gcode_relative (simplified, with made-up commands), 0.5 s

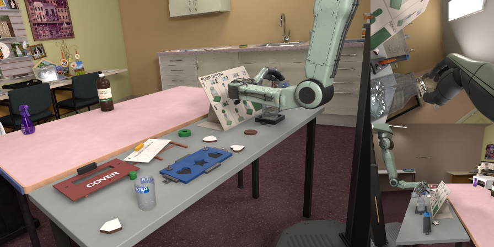R 145 -435 174, -89 -21 -41, -14 -73 67, 45, tips 20 19 149, 27 84 150, 5 84 150, -16 77 145. Base. Camera 480 940 458, 9 -95 -31, -99 -6 -9

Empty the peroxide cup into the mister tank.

G91 G1 X7.1 Y-1.6 Z2.9 A2.4 B8.4 C0.5 S30.7
